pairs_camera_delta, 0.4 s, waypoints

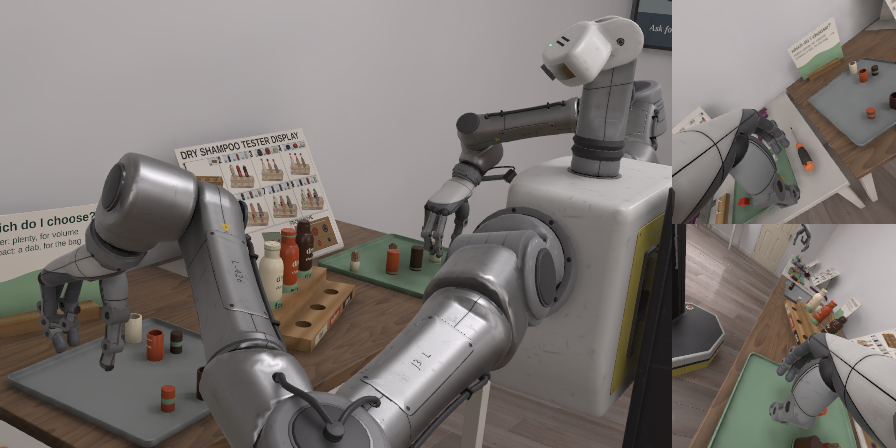R 231 50 1896, -8 96 28, -73 13 -67, 40, tips 14 22 134, 26 79 136, 7 79 135, -11 43 71. L -284 141 1024, -8 96 28, 82 22 -53, 57, tips 13 -14 134, 26 -87 135, 7 -87 135, -11 -43 71. Base. Camera 1497, 7 -96 -28

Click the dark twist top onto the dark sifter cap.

R: position x=+82 y=+17 z=+107 rotation rx=+0.5 ry=+0.6 rz=-0.2 grip=+1 thumb thumb_x=+0 thumb_y=-1 thumb_z=+0 index index_x=+0 index_y=+1 index_z=+0 ring ring_x=+0 ring_y=+0 ring_z=+0 | L: position x=+0 y=+0 z=+0 grip=+1 ring ring_x=+0 ring_y=+0 ring_z=+0 | base forward=+0 left=+0 turn_left=+0.0
